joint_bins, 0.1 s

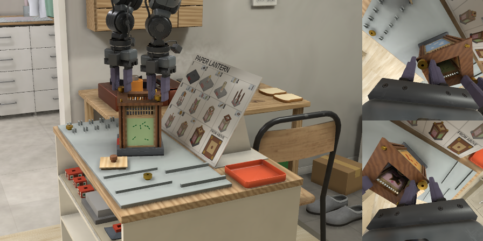R joints 75 12 -110 88 -66 -14 -51, 411 -31 959, 0 0 -100, 60 -80 0, 34. L joints 79 24 -119 108 -60 -20 28, 346 109 960, 0 0 -100, 60 -80 0, 34. Torso joints 780. Base. Camera -182 -1397 1362, 42 85 -31, 90 -44 2

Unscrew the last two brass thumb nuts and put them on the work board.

123 130 136 127 122 123 170 93 134 125 121 129 134 131 86 93 128 128 128 128
